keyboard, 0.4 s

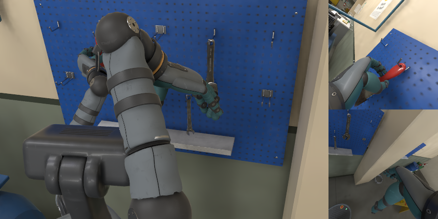R 5 389 564, 0 100 0, 88 0 47, 96, tips 15 -12 123, 21 106 124, 4 106 125, -13 107 122, -28 104 102. L -253 509 1161, 32 7 94, 94 8 -33, 17, tips 15 -31 124, 23 -63 125, 6 -63 125, -11 -43 56, -22 -42 51. Camera 842, -3 54 84, 100 6 0

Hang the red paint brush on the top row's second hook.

L> z3 thumb -1 20 7 index 1 -13 4 middle 0 -10 4
